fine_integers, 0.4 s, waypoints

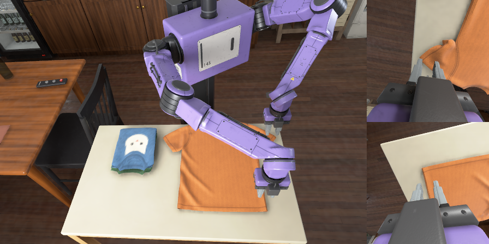R 648 -152 105, 0 0 -100, -52 -86 0, 30. L 435 70 53, 1 0 -100, -51 -86 0, 30. Base. Camera 856 -489 894, -60 24 -76, 46 88 -9
64762,-15175,10501,-30263,8428,-60,2953,43531,7002,5255,-30259,8335,-120,2957,0,0,0

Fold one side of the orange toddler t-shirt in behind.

65604,-15929,1687,-30264,8426,-63,2953,43643,6930,1474,-30277,8333,36,2957,0,0,3
